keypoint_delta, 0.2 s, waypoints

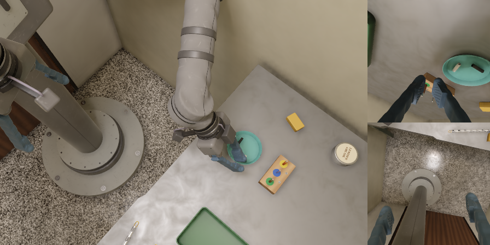R -265 563 217, 0 100 0, -34 0 -94, 124. L 132 859 183, 50 80 -34, 32 19 93, 13. Camera 1736, -1 95 32, 100 1 0

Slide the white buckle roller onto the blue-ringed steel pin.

R500500500 L513511530518493519512505520
